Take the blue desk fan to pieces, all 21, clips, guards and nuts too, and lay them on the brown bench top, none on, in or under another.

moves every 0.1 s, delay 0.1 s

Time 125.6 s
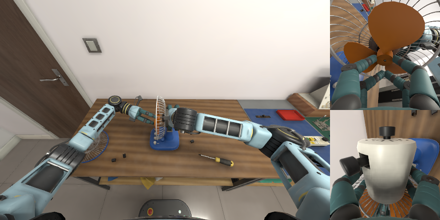C547 R508611338487575565498566425081t519454631i519551631m481551631r481453631e589581285 L485615337592524470499423437028t518521630i519477630m481494626r481505626e415596279 E500547

Ri499438482m499440484r499557482 L479500499501500500500t500489497i500516495m500502499r500498499
Ri499438482m499440484r499557482 L472503499509501501500t500490498i500515496m500501500r500499500
R503498498i499438481m499440483r499557481 L471507499521503501500t500491498i500514496m500501500r500499500
Ri499438481m499440483r499557481 L474513500536506502500t500489497i500516495m500503499r500498499e483495494
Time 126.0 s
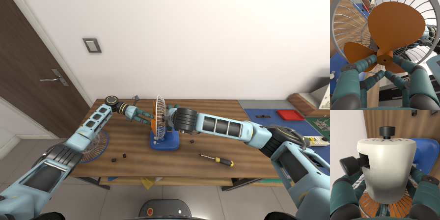C547 R508611338487575565498566425081t519454631i519551631m481551631r481453631e589581285 L480615337592524470499423436029t518522631i519476631m481493627r481506626e412596278 E500547

Ri499438482m499440484r499557482 L477517500547510503500t500492498i500513497m500500499r500500501
Ri499438482m499440484r499557482 L479520501554513505500t500491498i500514496r500499500
Ri499438482m499440484r499557482 L479522500557516507500t500490497i500516495m500503499r500497499
Ri499438482m499440484r499557482 L480522500557519509500t500488496i500518494m500505498r500495497
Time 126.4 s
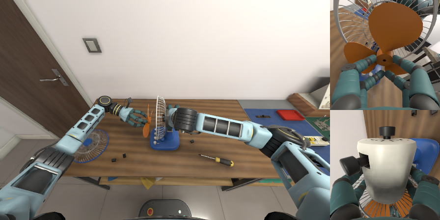C547 R508611338487575565498566425081t519454631i519551631m481551631r481453631e589580285 L471620338590537476495455411030t518521631i519475631m481492627r481507627e406595275 E500547

Ri499438482m499440484r499557482 L480521501556522510500t500487495i500520493m500507497r500494496
Ri499438482m499440484r499557482 L480521501554525512500t500486495i500523492m500508496r500492496
Ri499438482m499440484r499557482 L480522501552528514500t500485495i500525491m500510495r500491495
Ri499438482m498440484r499557482 L480522501550530516500
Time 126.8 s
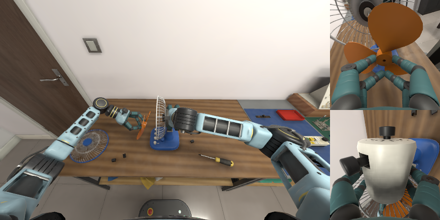C547 R508611338487575565498566425081t519454631i519551631m481551631r481453631e589581285 L463629339580559490471523407029t518520631i519475631m481493627r481505626e401595270 E500547

Ri499438482m498440484r499557482 L480523500548532518500m500509496
Ri499438482m498440484r499557482 L481522500546534519500
Ri499438482m498440484r499557482 L481522500544536521500
Ri499438482m498440484r499557482 L481522501541538523500e488493493
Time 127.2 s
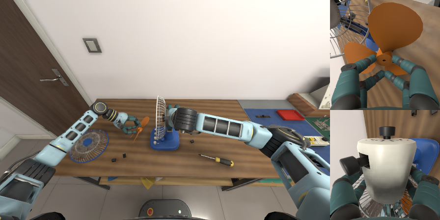C547 R508611338487575565498566425081t519454631i519551631m481551631r481453631e589581285 L457637340568574501441555442028t518520631i519476631m481494627r481505626e396595265 E500547

Ri499438482m498440484r499557482 L481522501539540525500
Ri499438482m498440484r499557482 L481522501536541526500
Ri499438481m498440483r499557481 L480522501533542528500
Ri499438482m498440484r499557482 L481523501529542529500
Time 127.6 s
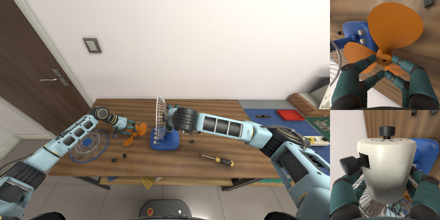C547 R508611338487575565498566425081t519454631i519551631m481551631r481453631e589580285 L449646341547587515412546510028t518520631i519476631m481494627r481505626e392592262 E500547

Ri499438482m498440484r499557482 L482524501526540529500
Ri499438482m498440484r499557482 L487527500519531523500
Ri499438482m498440484r499557482 L492530499512520516500
Ri499438482m498440484r499557482 L497527499506510508500
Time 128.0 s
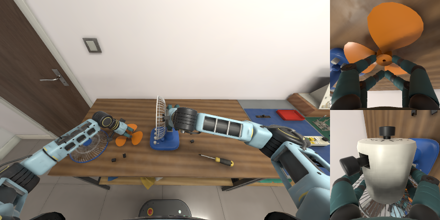C547 R508611338487575565498566425081t519454631i519551631m481551631r481453631e589580285 L442654342528592526419508558028t518520631i519476631m481494627r481505626e390591261 E500547

Ri499438482m498440484r499557482 L499519498
Ri499438482m498440484r499557482 L500510498t500490497i499518494m500503499r500497499
Ri499438482m498440483r499557482 L501503498500500501500t500495499i499511497m500497502r500503502
Ri499438482m498440483r499557482 Lt500494499i499513497m500498501r500502501
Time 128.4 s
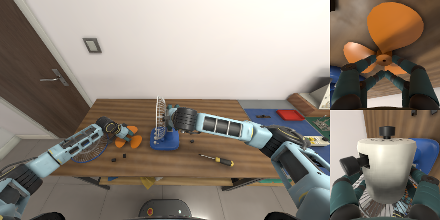C547 R508611338487575565498566425081t519454631i519551631m481551631r481453631e589580285 L441662343525593529425500566028t518520631i519476631m481493627r481505627e392593261 E500547

Ri499438482m498440484r499557482 Lt500491497i499515495m500501499r500499499
Ri499438482m498440484r499557482 Lt500489497i499517495m500504498r500495498
Ri499438482m498440483r499557482 Lt500487496i499519494m500506497r500493497
Ri499438482m498440483r499557482 Lt500493498i500510497m500503499r500497499
Ri499438482m498440483r499557482 Lt500499500i500501500m500499500r500501500
Ri499438482m498440483r499557482 L501499498t500502500i500498500m500497501r500504501
Ri499438482m498440483r499557482 Lt500504500i500496500m500495501r500505501
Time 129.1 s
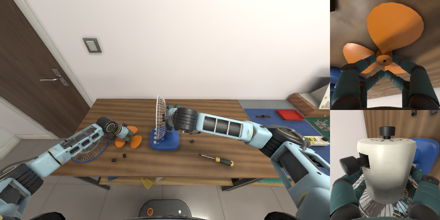C547 R508611338487574565498566425081t519454631i519551631m481551631r481453631e589580285 L440662343524593529425499566029t518522631i519476631m481492627r481506627e392593261 E500547

Ri499438482m498440483r499557482 L501491498500500499500t500509500i500491500m500485502r500516502
Ri499438482m498440483r499557482 L502477499t500515500i500482500m500478503r500524503
Ri499438482m498440483r499557482 L507464499501503494500t500510500i500487500m500479502r500522502
Ri499438482m498440483r499557482 L516459498501507486500i500497500r500515501
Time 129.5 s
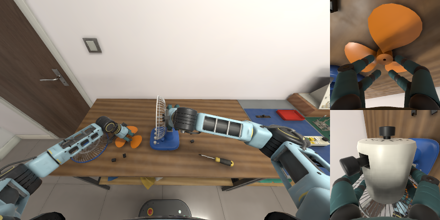C547 R508611338487575565498566425081t519454631i519551631m481551631r481453631e589580285 L441661342524593528425500566042t518528631i519470631m481484629r481516629e391592261 E500547

Ri499438482m498440483r499557482 L524459498502511478500m500492501
Ri499438482m498440483r499557482 L529460498503513472500
Ri499438482m498440483r499557482 L532461498505514469500r500502500
Ri499438482m498440483r499557482 L533461498506514468500r500502501
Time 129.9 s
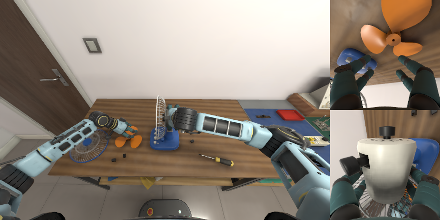C547 R508611338487575565498566425081t519454631i519551631m481551631r481453631e589580285 L447646342545585526433513573056t518536631i519463631m481466631r481534630e388589259 E500547

Ri499438482m498440483r499557482 L533461498506514468500
Ri499438482m498440483r499557482 L534461499507514467500
Ri499438482m498440483r499557482 L534462499507514467500
Ri499438482m498440483r499557482 L534462499508513467500
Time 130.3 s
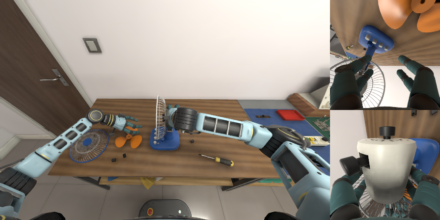C547 R508611338487575565498566425081t519454631i519551631m481551631r481453631e589580285 L457635342572565522450528582056t518536631i519464631m481465631r481536631e390592258 E500547

Ri499439482m498440483r499557482 L534462498508512467500
Ri499439482m498440483r499557482 L535462498508512466500
Ri499439482m498440483r499557482 L536462498508511466500
Ri499439482m498440483r499557482 L536463498508511466500
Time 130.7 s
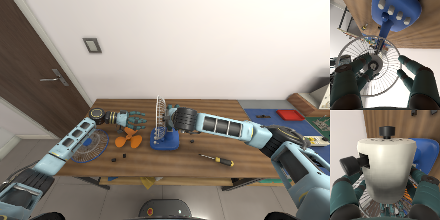C547 R508611338487575565498566425081t519454631i519551631m481551631r481453631e589580285 L470620341595528512479535591056t518536631i519464631m481465631r481536631e398600260 E500547

Ri499439482m498440483r499557482 L531468498507509471500e535513516
Ri499439482m498440483r498557482 L520479498e523506512
Ri499439482m498440483r498557482
Ri499439482m498440483r498557482
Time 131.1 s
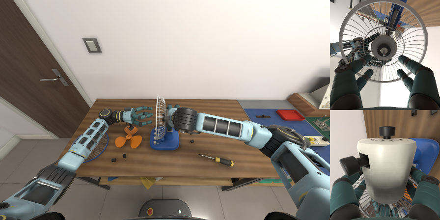C547 R508611338487575565498566425081t519454631i519551631m481551631r481453631e589580285 L480609341600494502500531595056t518536631i519464631m481465631r481536631e409605265 E500547

Ri499439482m498440483r498557482 L501499498500500499500
Ri499439482m498440483r498557482
Ri499439482m498440483r498557482
Ri499439482m498440483r498557482
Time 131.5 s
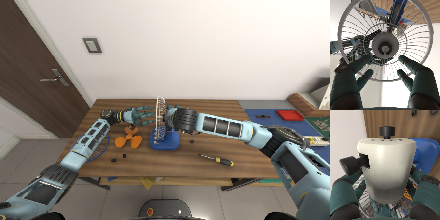C547 R508611338487575565498566425081t519454631i519551631m481551631r481453631e589581285 L481609341600492501501531595056t518536631i519464631m481465631r481536631e410606265 E500547

Ri499439482m498440483r498557482
Ri498439482m498440483r498557482
Ri498439482m498440483r498557482
Ri498439482m498440483r498557482
Ri498439482m498440483r498557482 L503499498
Ri498439482m498440483r498557482 L514499499
Ri498439482m498440483r498557482 L528499499500501500500
Ri498439482m498440483r498557482 L537499499
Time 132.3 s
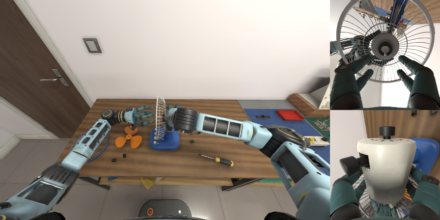C547 R508611338487575565498566425081t519454631i519551631m481551631r481453631e589581285 L483609341600492501501531595056t518536631i519464631m481465631r481536631e411606265 E500547

Ri498439482m498440483r498557482 L538499499
Ri498439482m498440483r498557482 L530499498
Ri498439482m498440483r498557482 L521499498
Ri498439482m498440483r498557482 L511499498
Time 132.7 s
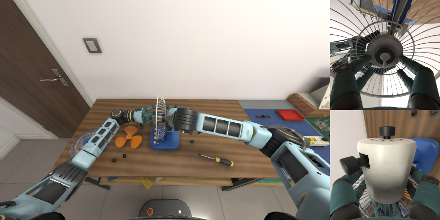C547 R508611338487575565498566425081t519454631i519551631m481551631r481453631e589581285 L494609341600492500502531595056t518536631i519464631m481465631r481536631e416607267 E500547

Ri498439482m498440483r498557482
Ri498439482m498440483r498557482
Ri498439482m498440483r498557482 L502499498t501500500
Ri498439482m498440483r498557482
Ri498439482m498440483r498557482 Lt501499500
Ri499439482m498440483r498557482 Lt500489500i500511500m500511500r500489500
